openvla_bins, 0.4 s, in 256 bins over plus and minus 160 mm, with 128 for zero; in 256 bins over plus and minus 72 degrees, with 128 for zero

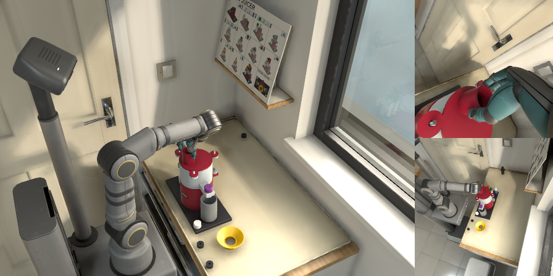R -68 53 1409, 6 75 66, -71 -43 55, 36, tips 13 14 104, 18 63 105, 2 62 105. Base. Camera 1177, 0 -78 -62

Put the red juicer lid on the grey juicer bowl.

128 129 129 128 128 128 130 128 118 130 128 135 129 127 133 129 128 128 128
